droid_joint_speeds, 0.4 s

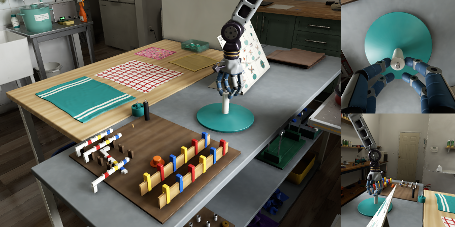R joints -22 31 121 1 29 32, 651 177 972, -1 1 -100, 98 -19 -1, 25, tips 18 -21 147, 18 20 148, -18 15 147, -18 -16 147. Torso joints 511. Base. Camera 77 1132 1499, 60 -63 -49, -74 -67 -4

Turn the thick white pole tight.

[-0.05, -0.02, 0.05, -0.01, -0.03, 1.53, 0.95, 0.000, 0.091, -0.051, 0.000, -0.118, -0.082, 0.000, -0.110, -0.075, 0.000, 0.108, -0.077, 0.000, 0.000, 0.000, 0.000]
